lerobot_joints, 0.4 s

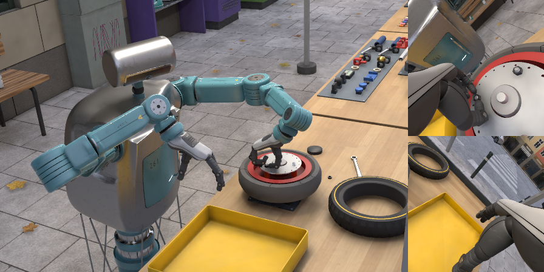R joints 151 66 -105 127 92 -84 61, 447 -262 266, 0 0 -100, 100 0 0, 96, tips 15 -12 123, 21 106 124, 4 106 125. L joints 107 14 -93 64 127 -111 -120, 487 95 115, -1 -2 -100, 100 7 -1, 9, tips 17 -30 106, 18 -64 108, 6 -43 74. Torso joints 221. Base. Camera 1081 -1378 1020, -43 79 -44, 89 45 -8
{"right_j1.pos": 150.7, "right_j2.pos": 65.6, "right_j3.pos": -104.6, "right_j4.pos": 126.8, "right_j5.pos": 91.7, "right_j6.pos": -84.2, "right_j7.pos": 60.8, "right_grip.pos": 100, "right_thumb_x.pos": 15.1, "right_thumb_y.pos": -12.1, "right_thumb_z.pos": 123.1, "right_index_x.pos": 21.2, "right_index_y.pos": 105.7, "right_index_z.pos": 124.2, "right_middle_x.pos": 4.1, "right_middle_y.pos": 106.4, "right_middle_z.pos": 125.3, "left_j1.pos": 106.8, "left_j2.pos": 13.8, "left_j3.pos": -92.6, "left_j4.pos": 63.5, "left_j5.pos": 127.5, "left_j6.pos": -111.1, "left_j7.pos": -120.1, "left_grip.pos": 9, "left_thumb_x.pos": 17.5, "left_thumb_y.pos": -29.7, "left_thumb_z.pos": 106.3, "left_index_x.pos": 17.8, "left_index_y.pos": -64.0, "left_index_z.pos": 107.9, "left_middle_x.pos": 6.5, "left_middle_y.pos": -43.4, "left_middle_z.pos": 74.1, "t1.pos": 220.6, "forward.pos": 0.0, "left.pos": 0.0, "turn_left.pos": 0.0}

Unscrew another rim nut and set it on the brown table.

{"right_j1.pos": 150.7, "right_j2.pos": 65.6, "right_j3.pos": -104.6, "right_j4.pos": 126.8, "right_j5.pos": 91.7, "right_j6.pos": -84.1, "right_j7.pos": 60.8, "right_grip.pos": 100, "right_thumb_x.pos": 15.0, "right_thumb_y.pos": -12.0, "right_thumb_z.pos": 123.1, "right_index_x.pos": 21.2, "right_index_y.pos": 105.6, "right_index_z.pos": 124.3, "right_middle_x.pos": 4.0, "right_middle_y.pos": 106.3, "right_middle_z.pos": 125.3, "left_j1.pos": 113.6, "left_j2.pos": 6.6, "left_j3.pos": -104.6, "left_j4.pos": 62.9, "left_j5.pos": 126.1, "left_j6.pos": -115.8, "left_j7.pos": -146.5, "left_grip.pos": 10, "left_thumb_x.pos": 17.6, "left_thumb_y.pos": -29.8, "left_thumb_z.pos": 105.7, "left_index_x.pos": 18.1, "left_index_y.pos": -64.4, "left_index_z.pos": 108.1, "left_middle_x.pos": 5.7, "left_middle_y.pos": -43.4, "left_middle_z.pos": 74.1, "t1.pos": 220.4, "forward.pos": 0.0, "left.pos": 0.2, "turn_left.pos": 0.0}
